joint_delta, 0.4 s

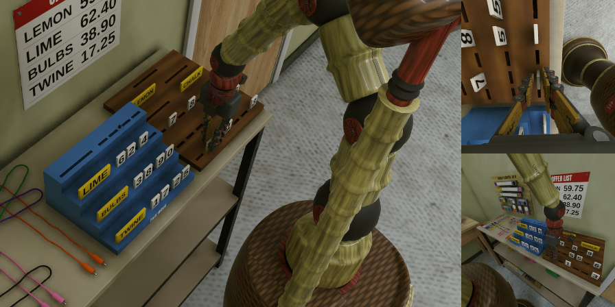R joints 11 6 41 105 0 28 -114, 474 -89 52, 0 0 -100, -98 -22 0, 18. Torso joints 261. Camera -227 766 1302, 39 -52 -76, -66 -73 17

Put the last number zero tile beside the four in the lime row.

R500501502500500496500482
